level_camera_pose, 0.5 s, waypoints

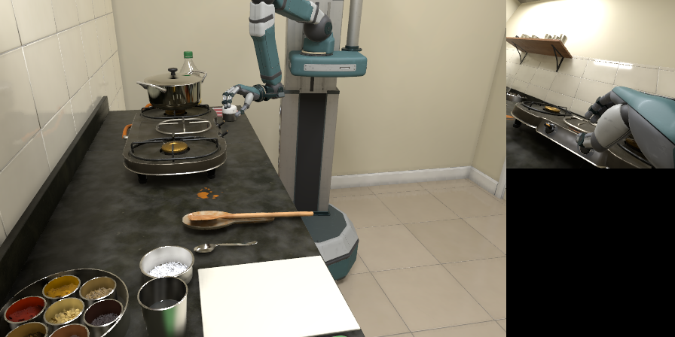R -70 390 1370, -42 57 -71, -66 -73 -20, 31, tips 15 23 124, 21 69 125, 4 70 125. Base. Camera 1343, 0 41 91, 100 0 0
R483598593458557429434427480031t500500500i500500500m500500500 B500500500

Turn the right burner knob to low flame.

R480601592456554428436425483030m500500501
